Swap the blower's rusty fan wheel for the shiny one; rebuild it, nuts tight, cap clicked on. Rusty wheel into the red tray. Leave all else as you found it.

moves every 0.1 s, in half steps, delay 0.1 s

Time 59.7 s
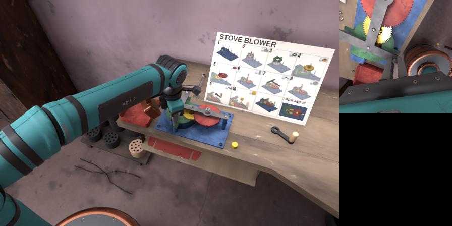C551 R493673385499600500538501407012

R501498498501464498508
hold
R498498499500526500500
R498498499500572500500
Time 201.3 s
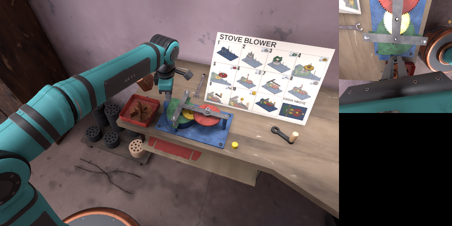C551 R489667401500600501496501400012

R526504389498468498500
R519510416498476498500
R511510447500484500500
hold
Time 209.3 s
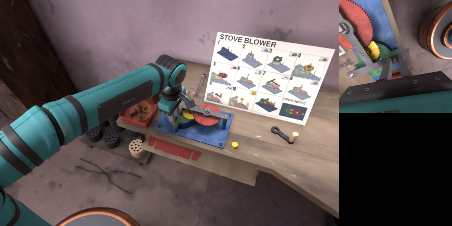C551 R492673385500600500466500406020

R500498500500432500480
hold
hold
hold
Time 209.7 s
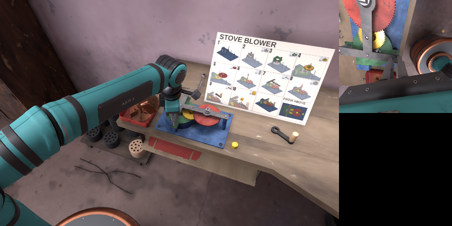C551 R492673385500600500503500400012

hold
R498498500500530500500
R498498500500574500500
R498498500500614500500
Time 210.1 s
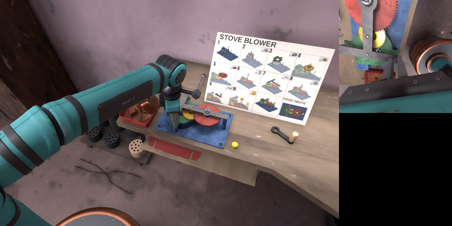C551 R492673385500600500498500400012

R500498500500640500500
R500498500500648500500
R500498500502652499500
R499498498502652499500
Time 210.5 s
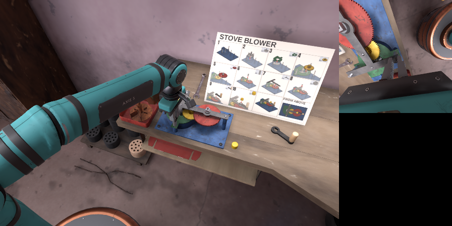C551 R492673385499600500433499425012

R499498499500652497500
R498498499501652498500
R498498499500654500500
R498498498500654500500
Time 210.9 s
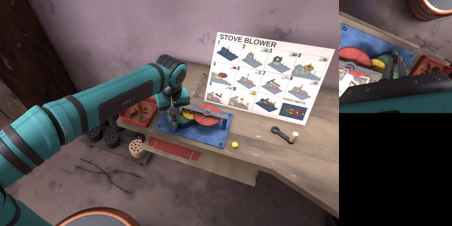C551 R493673385500600500400500496012

R498498498500654500500
R498498499500652500500
R497498499500652500500
R496498498500652500500
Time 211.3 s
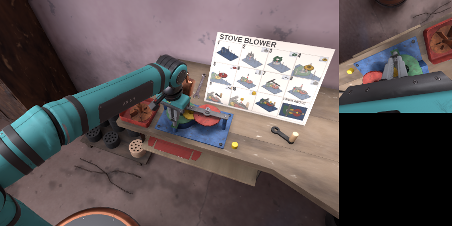C551 R493673385500600500429500570012

R496498499500654500500
R496498500500654500500
R496498499500654500500
R496498500500652500500
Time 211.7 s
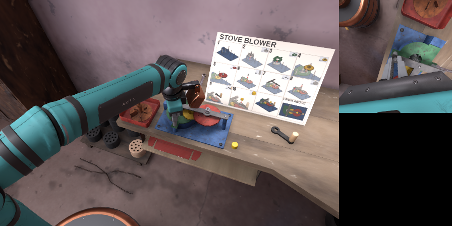C551 R493673385500600500502500600012

R496498500500652500500
R496498501501652502500
R496498500501654502500
R496498501501654501500
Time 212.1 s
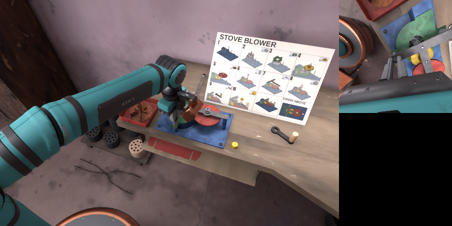C551 R493673385501600500567499575012

R496498502502654501500
R497498501502648501500
R498498501502640500500
R498498502502614500500
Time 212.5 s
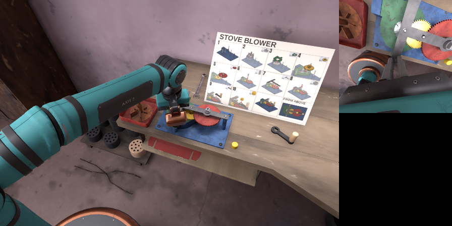C551 R493673384501600500600499493012

R498498502500576500500
hold
hold
hold
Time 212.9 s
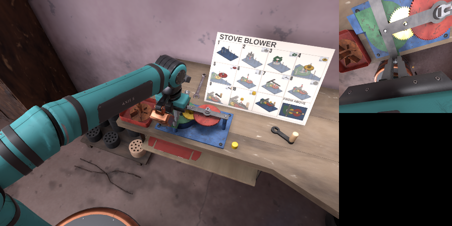C551 R493673384500600499589499454012

hold
hold
R499498498500500500500
hold
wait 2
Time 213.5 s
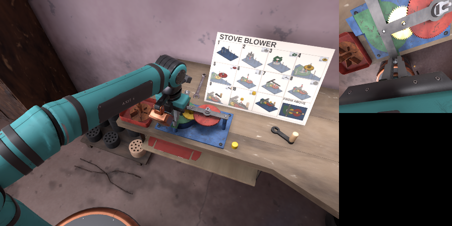C551 R493673384500600499588499452012

R499498498500500500500
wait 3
R499498498500500500510
R499498498500500500508
hold
hold
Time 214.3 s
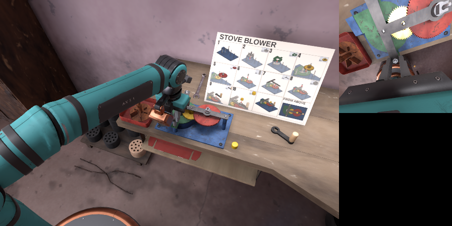C551 R493673384500600499588500452020

R497498499500492500500
R498498501502462499500
R498498501503426501500
R498496501501394502500
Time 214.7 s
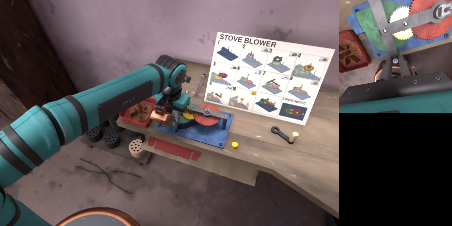C551 R493673385500600500594500465020

R498496501500372500500
R498498500500358500500
R498498500500350500500
R498498498500348500500
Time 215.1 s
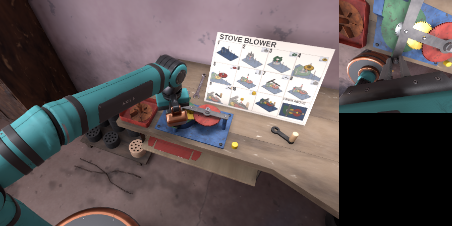C551 R492673385500600500594500535020

R499498497500348500500
R498498499501348498500
R499498499501346499500
R499498498502346499500
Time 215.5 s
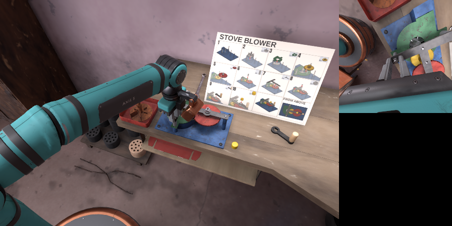C551 R492673385500600500540500592020

R499496498500346500500
R500498498500348500500
R500498500500348500500
R498498500500348500500
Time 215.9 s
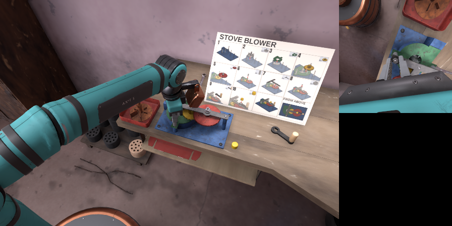C551 R493673385500600500460500592020

R498498499500346500500
R498496499500346500500
R499498499500346500500
R499498498501348502500
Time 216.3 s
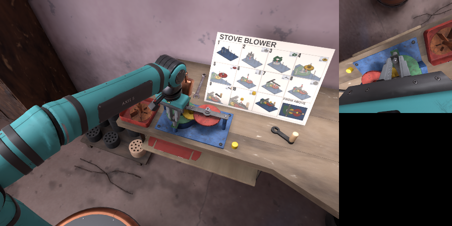C551 R492673385500600500406501534020

R499498498501348502500
R500498498500348502500
R500498498500346500500
R499498498500346500500
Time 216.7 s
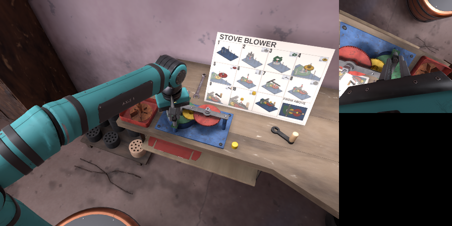C551 R493673385500600500410500456020

R498498499500346500500
R498496499500350500500
R499496498500360500500
R499498498500382500500
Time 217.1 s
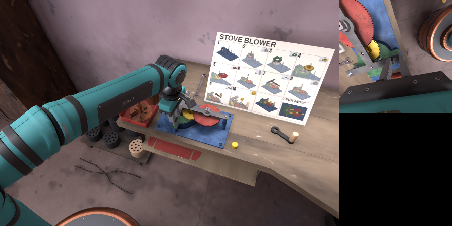C551 R493673385500600500469500405020

R499498498500422500500
R498498500500458500480
hold
hold
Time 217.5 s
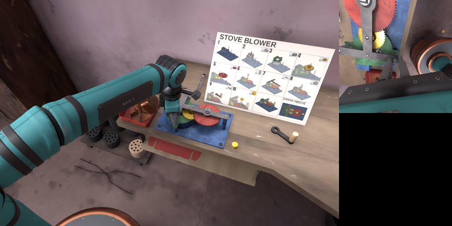C551 R493673385500600500503500400012

hold
R498498500500518500500
R498498500500560500500
R498498500500602500500
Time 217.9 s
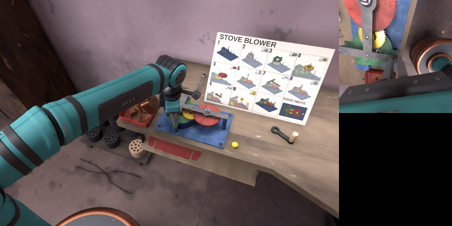C551 R493673385500600500496500400012

R498498500500634500500
R498498500500646500500
R497498499500652500500
R499498498500652500500
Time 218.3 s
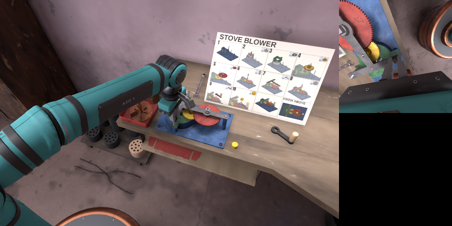C551 R493673385500600500431500428012

R499498499500654500500
R498498499500654500500
R498498499500654500500
R498498500500652500500
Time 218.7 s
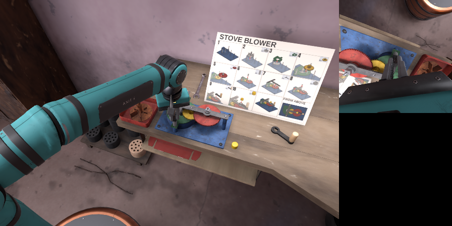C551 R493673385500600500400500501012

R498498500500652500500
R498498498500652500500
R497498499500654500500
R497498500500654500500
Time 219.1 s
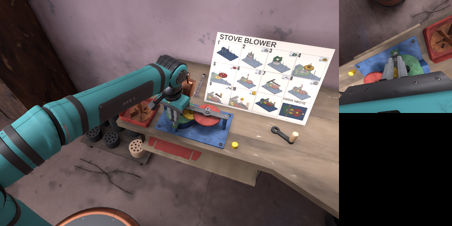C551 R493673385500600500432500573012

R497498500500654500500
R498498499500652500500
R496498499500652500500
R496498499500652500500
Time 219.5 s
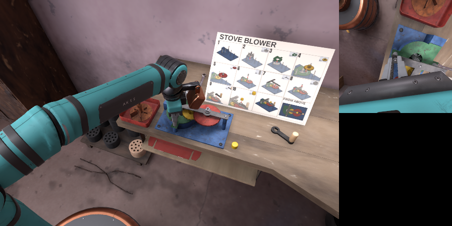C551 R493673385500600500506500600012

R496498500500654500500
R498498501500654500500
R497498499500654500500
R497498500500652500500
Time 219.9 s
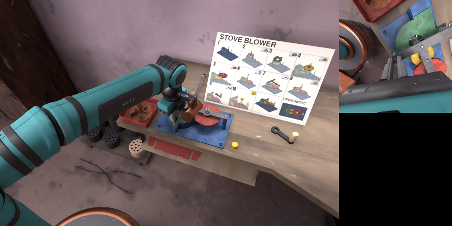C551 R493673385500600500577500564012

R497498500500652500500
R497498501500650500500
R498498501500642500500
R498498500500626500500
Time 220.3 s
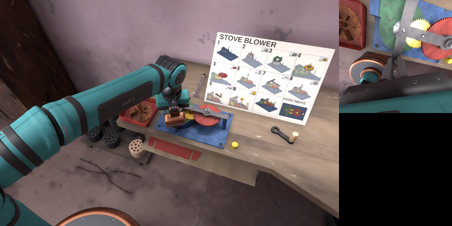C551 R493673385501600500599499490012

R498498500500588500500
hold
hold
hold
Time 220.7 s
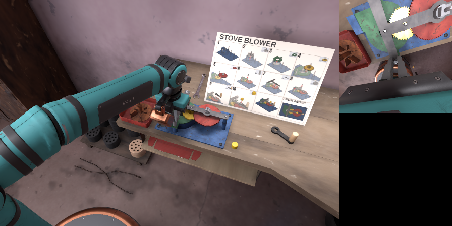C551 R493673385500600500589499454012

hold
hold
R498498501501500502510
R498498501501500502508
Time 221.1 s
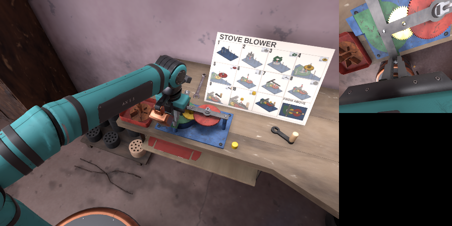C551 R493673385500600500588500453014

hold
hold
R499496498500488500500
R499496498500450500500
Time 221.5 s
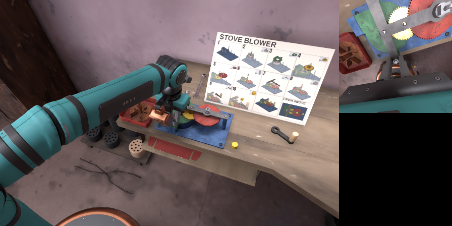C551 R493673385500600500588500453020

R499498498502406499500
R499498498502372499500
R497498499502356499500
R498498498500350498500
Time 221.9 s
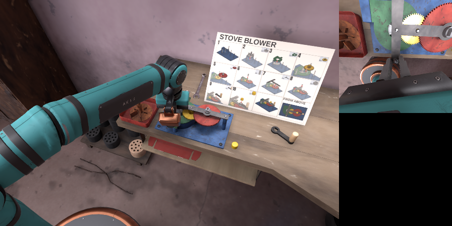C551 R493673385500600500600500507020

R498498498500348498500
R498498499501346498500
R498498499500346500500
R498498499500346500500
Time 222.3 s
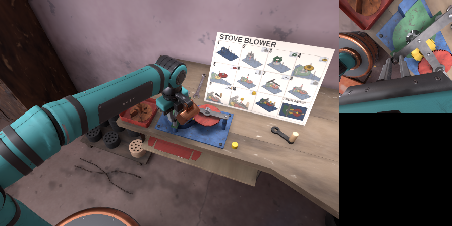C551 R493673385500600500564500577020

R499498498500346500500
R499496498500348500500
R499496498500348500500
R500498498500348500500
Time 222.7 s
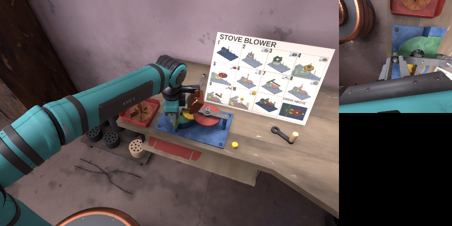C551 R493673385500600500488500599020

R498498500502346500500
R498498499502346501500
R498498499502346501500
R499498499500348500500
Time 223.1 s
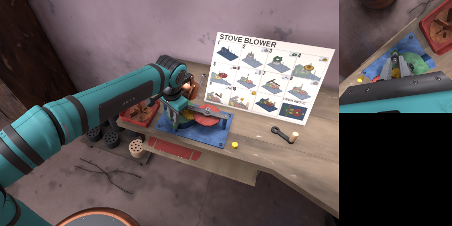C551 R492673385500600500419500559020

R499498498500348500500
R499498498500348500500
R500498498500346500500
R500498498500346500500
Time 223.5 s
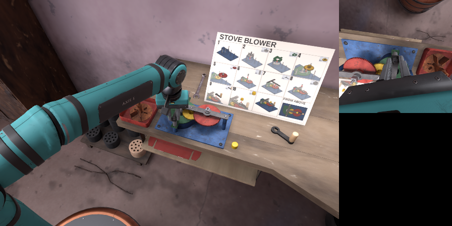C551 R492673385500600500402500483020

R498498498500346500500
R498496499500348500500
R498496499500348500500
R499498499500356500500
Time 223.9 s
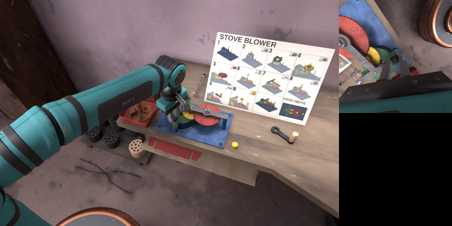C551 R492673385501600500445500416020

R499498498500368500500
R499498498498406501500
R500498498500444500480
hold
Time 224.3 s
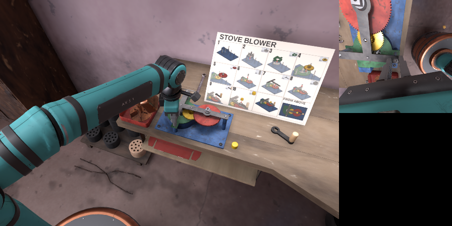C551 R493673385500600500500500400013

R498498500500492500500
hold
R498498500500504500500
R498498500500542500500
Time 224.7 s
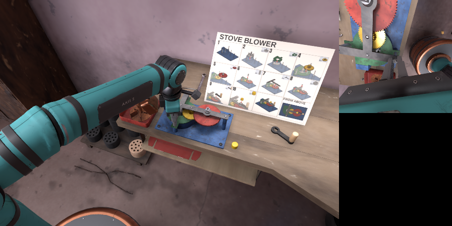C551 R493673385500600500503500400012

R498498500500586500500
R498498500500624500500
R498498500500642500500
R500498500500650500500
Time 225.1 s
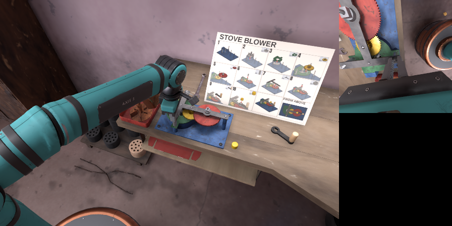C551 R493673385500600500453500412012

R499498498500652500500
R499498498502652499500
R498498499501652498500
R498498499501652498500
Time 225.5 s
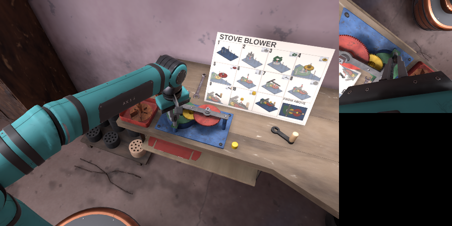C551 R493673385500600500404500473012

R498498499501654498500
R498498500500654500500
R498498498502654500500
R497498499500652500500
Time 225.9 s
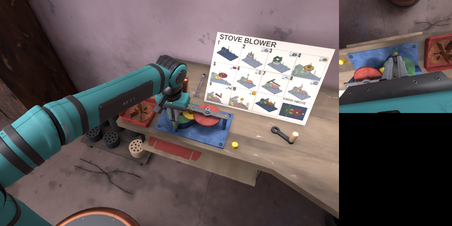C551 R493673385500600500414500551012

R497498499500652500500
R497498500500652500500
R497498500500654500500
R496498498500654500500
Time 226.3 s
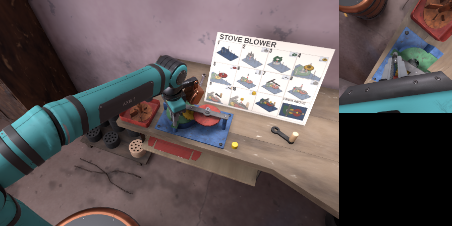C551 R493673385500600500478500597012

R496498499500654500500
R496498500500654500500
R496498501500652500500
R497498499500652500500
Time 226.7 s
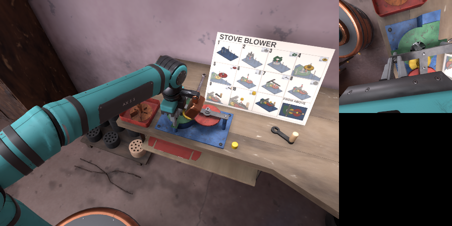C551 R493673385500600500556500583012

R497498499500652500500
R497498500500654500500
R497498501500654500500
R497498501500646500500
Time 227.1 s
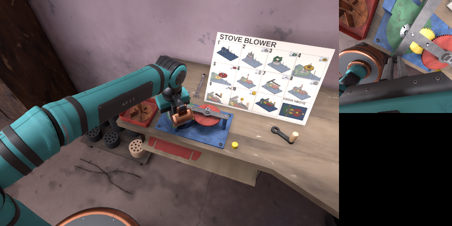C551 R493673385500600500599500517012

R498498502500636500500
R498498500500602500500
R498498500500564502500
hold
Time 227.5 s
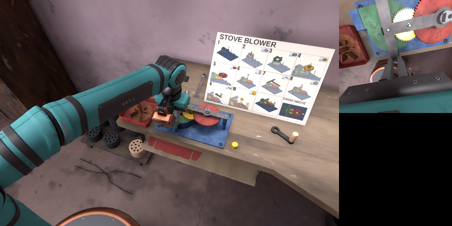C551 R493673385500600500590499457012

hold
hold
hold
R498498501502498499510
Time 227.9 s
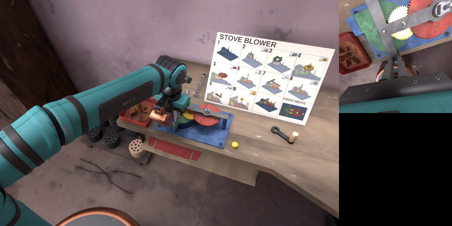C551 R493673385500600500588500453012

R498498501502498499508
hold
R499498498500500500500
R499498498500498500500
R499498498500468500500
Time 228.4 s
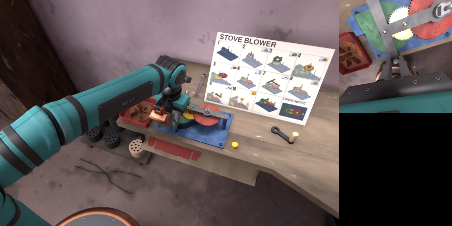C551 R493673385500600500588500453020

R499498498500424500500
R497498499500384500500
R497498499500360500500
R498498498500350500500
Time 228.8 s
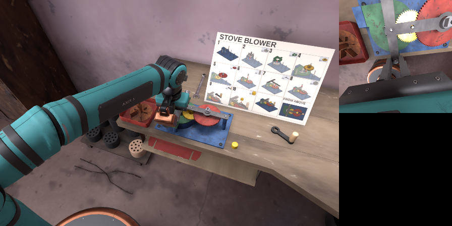C551 R493673385500600500599500489020

R498498498500348500500
R498498498500348500500
R498498499500348500500
R498498499500346500500
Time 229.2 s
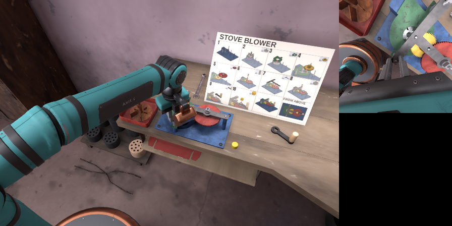C551 R492673385500600500577500564020

R500498500500346500500
R499498498502346499500
R499498498502346499500
R498498498502348500500
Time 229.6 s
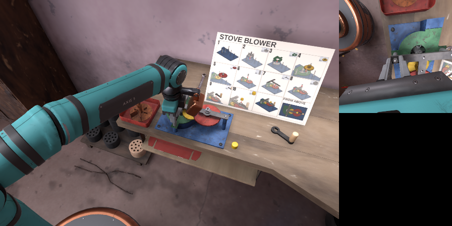C551 R493673385500600500506500600020

R498498498500348500500
R498498500500348500500
R498498499500346500500
R498498499500346500500
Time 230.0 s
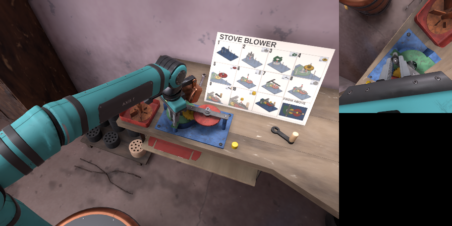C551 R493673385500600500432500573020

R499498498500346500500
R499498498500348500500
R499498498500348500500
R500498498500348500500
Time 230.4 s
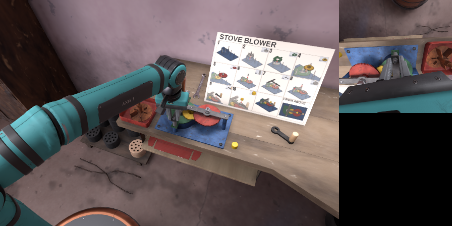C551 R492673385500600500400500501020

R500498498500346502500
R498498499499346502500
R498498499499346502500
R498498499500352500500
